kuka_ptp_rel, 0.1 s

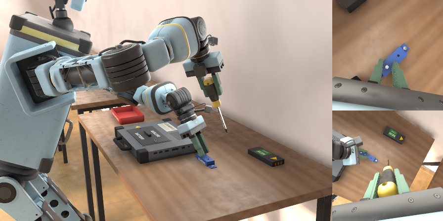R joints 129 56 -90 106 -89 81 -4, 543 -272 283, 34 12 -93, 78 -60 20, 33. L joints 80 -4 -69 72 -140 73 23, 544 -143 33, 32 -33 -89, -70 -71 1, 22. Torso joints 433. Base. Camera 173 -1448 584, 18 94 -28, 98 -20 -5

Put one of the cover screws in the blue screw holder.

R: GRIP(0.2)
L: PTP_REL {A1 0.25, A2 0.29, A3 0.15, A4 1.01, A5 0.17, A6 0.78, A7 0.37}
